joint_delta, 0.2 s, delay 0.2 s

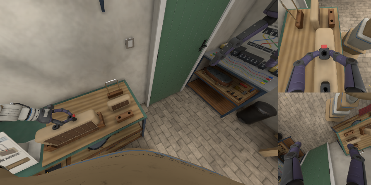R joints 163 22 -130 99 -84 63 55, 312 -262 1446, 0 0 -100, 0 100 0, 126, tips 0 -74 146, 0 74 147. L joints -4 81 -23 91 -45 21 122, 312 453 1027, 29 -50 -82, -87 -50 0, 23, tips 0 19 145, 0 -20 145. Torso joints 725. Base. Head 2 52. Camera 89 5 1588, 61 2 -79, 3 -100 0

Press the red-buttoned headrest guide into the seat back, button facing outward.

L527463480463481489463485t500473487i500540478 B500500500 E499499
